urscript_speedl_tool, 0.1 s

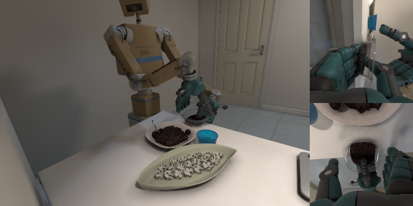R 194 321 777, 17 97 15, -64 -1 76, 154, tips 0 -90 183, 43 89 185, 14 89 185, -14 89 185, -43 89 185. L 229 397 825, -60 21 -77, -12 -98 -17, 0, tips 0 12 180, 43 -10 184, 14 -10 184, -14 -10 184, -43 -10 184. Camera 403, -3 33 94, 100 8 0

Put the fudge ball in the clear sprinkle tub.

speedl(in_tool([0.056, -0.026, -0.023, 0.00, 0.01, 0.26]), a=5) # right
rq_move(23) # right
set_thumb([0.000, 0.046, 0.001]) # right
set_index([0.000, -0.040, -0.001]) # right
set_middle([0.000, -0.040, -0.001]) # right
set_ring([0.000, -0.040, -0.001]) # right
set_little([0.000, -0.040, -0.001]) # right
speedl(in_tool([0.000, 0.000, 0.000, 0.00, 0.00, 0.00]), a=5) # left
rq_move(254) # left
set_thumb([0.000, 0.000, 0.000]) # left
set_index([0.000, 0.000, 0.000]) # left
set_middle([0.000, 0.000, 0.000]) # left
set_ring([0.000, 0.000, 0.000]) # left
set_little([0.000, 0.000, 0.000]) # left
